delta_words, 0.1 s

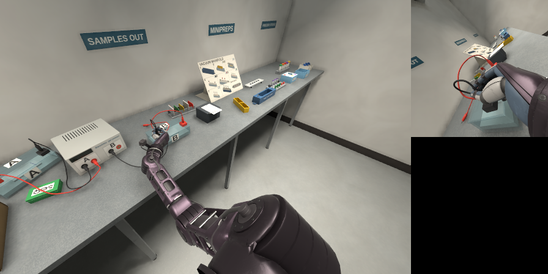R -236 431 559, -59 0 81, 81 -1 59, 3, tips 15 30 104, 20 45 105, 6 48 105, -8 34 49, -18 34 44. Base. Head -50 40. Camera 544, 0 65 76, 100 0 0

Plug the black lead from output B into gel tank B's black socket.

R down 6 tipaway 0 close 3t501524489i497488494m499489495r500500499l500500499 B500500500
